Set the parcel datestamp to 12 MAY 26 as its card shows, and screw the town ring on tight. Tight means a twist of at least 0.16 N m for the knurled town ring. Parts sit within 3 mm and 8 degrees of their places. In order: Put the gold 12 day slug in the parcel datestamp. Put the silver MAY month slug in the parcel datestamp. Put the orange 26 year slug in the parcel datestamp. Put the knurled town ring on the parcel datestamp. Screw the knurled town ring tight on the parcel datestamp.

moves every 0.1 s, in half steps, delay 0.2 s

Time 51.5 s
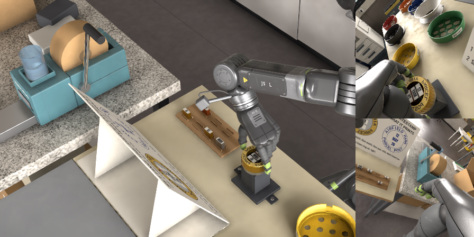C545 R532718591500600500406500465096t515488623i521606624m504606625r487607622l472604602e581699668 L523775485500600500444500583056t515502624i515406626m507456574r490460566l479461559e574709467

L503500499500502500500t500497500i500502500
Lt500491500i500507500
L503498499500502500500t500488500i500511500
L504498500500510500500t500488500i500511500
L503498499500546500500t500499500i500501500e517476489
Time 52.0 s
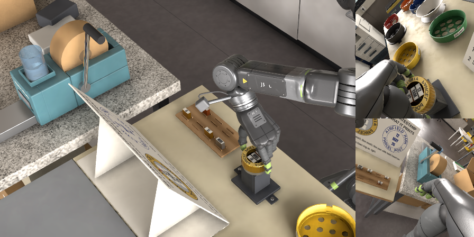C545 R532718591500600500406500465096t515488623i521606624m504606625r487607622l472604602e581699668 L524775485500600500445500584048t515496624i515410626m507456574r490460566l479461559e574709467

L503498499500588500500t500493500i501506500m500500499r500500499l500500499
L503496499500614500500t499486500i501514500m500500497r500500497l500500497
L504496500500618500500t500482499i502518499l501500497
L503498499500620500500t499483499m500500497r500500497e556478432
L503498499500620500500t500480498i502519498m500500497r500500497l501499498
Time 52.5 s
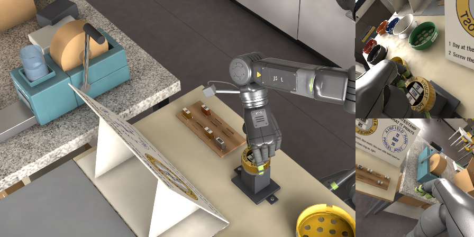C545 R532718591500600500406500465096t515488623i521606624m504606625r487607622l472604602e581699668 L524775485500600500502500600042t516492625i515413626m507456572r490460564l478460558e581704459

L503498499502620501500m500500497l500500498e571500416
L503498499502620501500m500500497r500500497l500500498
L503498499502620501500t500481498m500500497r500500497l500500498e577526416
L503498499502618501500
L501498498502606501500i501520499m500500497r500499498l500499498
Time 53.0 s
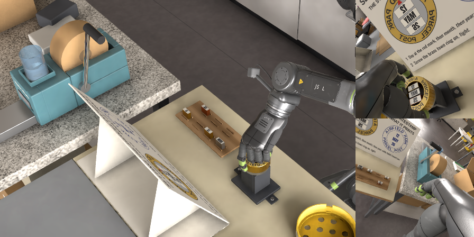C545 R532718591500600500406500465096t515488623i521606624m504606625r487607622l472604602e581699668 L524775485501600500586500551041t516491625i515413625m507456567r490460560l479460554e598705439

L501498498502594501500
L501498498502586501500e529534468
L501498498502584501500m500499498r499499499l500499499
L500498500502584501500
L500498500500586500500
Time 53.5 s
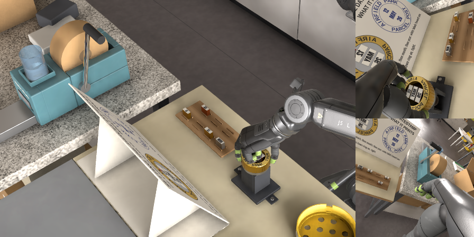C545 R532718591500600500406500465096t515488623i521606624m504606625r487607622l472604602e581700668 L524775485500600500595500469041t515491624i515413625m507456564r490459558l478459552e608714428

L501498498500588500500r500499499l500500499
L501498498500592500500
L500498500500602500500
L502498501500610500500
L502498501500618500500e415526559
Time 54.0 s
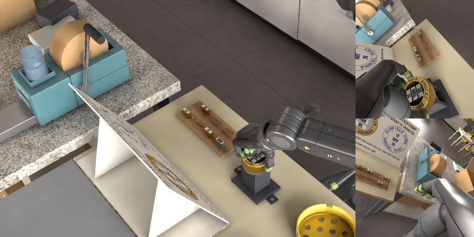C545 R532717591500600500406500465096t515488623i521606624m504606625r487607622l472604602e581700668 L524775485500600500556500417042t515492624i515414625m507455562r490458556l478458551e603725427

L502500501500622500500
L502498501498622499500e407500591
L502498501498620499500
L502498501498588499500
L504498501498544499500
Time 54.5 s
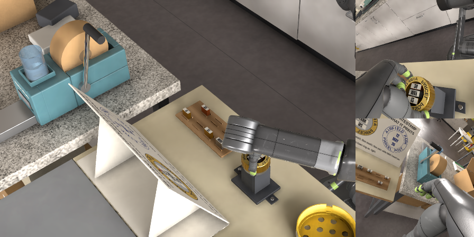C545 R532717591500600500406500465096t515488623i521606624m504606625r487607622l472604602e581700668 L524775485499600501462501407042t516492624i515414626m507455562r490458556l478458551e584732441

L504498500496514499500
L503498499
hold
hold
Lt499487499i501512499r500499500
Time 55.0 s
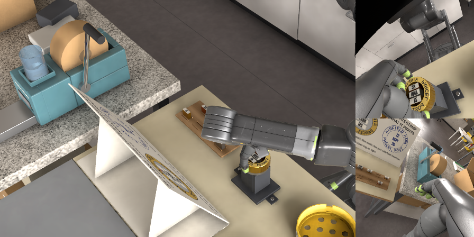C545 R532718591500600500406500465096t515488623i521606624m504606625r487607622l472604602e581699668 L524775485500600501429501429043t516493624i515415626m507455562r490458556l478458551e576732451

L503498499499498502500t500497500i500503500r500499500
Lt500501500i500499500r500501500
L503498499500490500500t500501500i500499500r500501500
L503498499500454500500t500502500i500498500e527498463
L503500499500412500500t500502500i500498500
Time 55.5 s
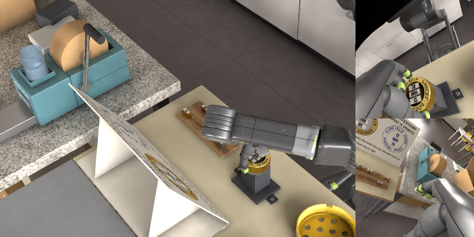C545 R532718591500600500406500465096t515488623i521606624m504606625r487607622l472604602e581699668 L524775485500600500430500429045t516494624i515413626m507455562r490458556l478458551e577732451

L504498495499386502500t500506500i500493500m500501503r500501502l500501501e578496410
L506498496500378500500t500506500m500501507r500503503l501502505
L505496498500378500500t499504500m500502507r500501506l501501504e591482424
L502496501501380503500m500501507l501502504
L502496501501390503500m499500505r500500503l500501504e576450459
